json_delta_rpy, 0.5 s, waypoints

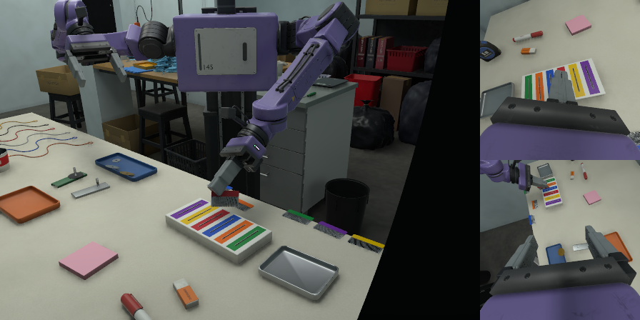R 470 -283 278, 55 49 -67, 68 -73 3, 94. L 701 16 92, 62 -55 -56, -78 -52 -35, 0. Camera 1421 99 461, -92 -4 -39, -4 100 -2

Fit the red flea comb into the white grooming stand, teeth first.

{"right": {"position": {"x": -0.2, "y": 0.0, "z": 0.2}}, "left": {"position": {"x": 27.4, "y": -19.9, "z": -4.8}, "rotation": {"roll": 1.0, "pitch": 19.9, "yaw": 14.5}, "grip": 0.01}}
